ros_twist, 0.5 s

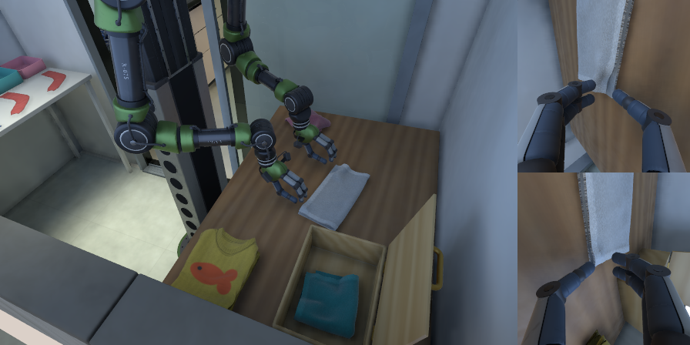R 394 -93 52, 74 -7 -67, 67 -6 74, 24, tips 0 -21 146, 12 20 147, -12 20 147. L 416 118 53, 74 -7 -67, -66 6 -75, 24, tips 0 21 145, 12 -20 147, -12 -20 146. Base. Camera 659 -713 813, -39 61 -69, 87 48 -7

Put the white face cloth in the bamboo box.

right_twist: {linear: {x: -0.011, y: 0.001, z: 0.031}, angular: {x: 0.00, y: 0.00, z: 0.00}}
right_gripper: {position: 0.024}
right_thumb: {thumb_x: 0.000, thumb_y: 0.000, thumb_z: 0.000}
right_index: {index_x: 0.000, index_y: 0.000, index_z: 0.000}
right_middle: {middle_x: 0.000, middle_y: 0.000, middle_z: 0.000}
left_twist: {linear: {x: -0.009, y: 0.000, z: 0.031}, angular: {x: 0.00, y: 0.00, z: 0.00}}
left_gripper: {position: 0.024}
left_thumb: {thumb_x: 0.000, thumb_y: 0.000, thumb_z: 0.000}
left_index: {index_x: 0.000, index_y: 0.000, index_z: 0.000}
left_middle: {middle_x: 0.000, middle_y: 0.000, middle_z: 0.000}
cmd_vel: {linear: {x: 0.000, y: 0.000}, angular: {z: 0.000}}
